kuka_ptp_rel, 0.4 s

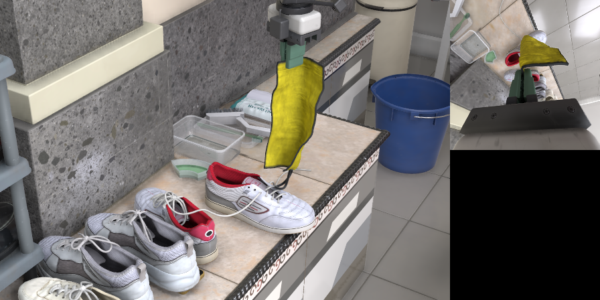R joints 51 94 146 130 0 -94 -32, 454 -631 795, -1 0 -100, 32 95 0, 3. Camera 1646 -22 1394, -72 -46 -52, -54 84 0

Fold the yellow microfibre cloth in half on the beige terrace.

PTP_REL {A1 1.70, A2 -1.30, A3 -10.2, A4 -10.0, A5 -0.01, A6 0.97, A7 6.33}
GRIP(3.3)
